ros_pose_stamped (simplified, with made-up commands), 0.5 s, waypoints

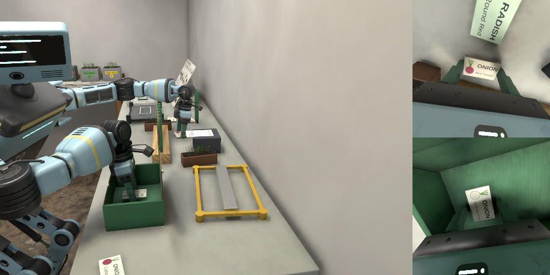R 547 -117 799, 17 4 -99, 26 -97 0, 66. L 607 447 794, -16 -7 -98, 39 -92 0, 74. Base. Camera 845 -933 1307, -7 93 -36, 100 8 0
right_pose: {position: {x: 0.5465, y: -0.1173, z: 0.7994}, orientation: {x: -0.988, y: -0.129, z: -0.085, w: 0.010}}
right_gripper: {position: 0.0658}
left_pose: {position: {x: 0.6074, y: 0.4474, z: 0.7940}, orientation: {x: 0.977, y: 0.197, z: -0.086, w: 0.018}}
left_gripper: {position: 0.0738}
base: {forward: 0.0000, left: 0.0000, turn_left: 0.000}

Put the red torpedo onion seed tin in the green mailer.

right_pose: {position: {x: 0.5466, y: -0.1175, z: 0.8649}, orientation: {x: -0.988, y: -0.129, z: -0.085, w: 0.010}}
left_pose: {position: {x: 0.6073, y: 0.4474, z: 0.8188}, orientation: {x: 0.977, y: 0.197, z: -0.085, w: 0.018}}
left_gripper: {position: 0.0640}
base: {forward: -0.0001, left: 0.0000, turn_left: 0.000}
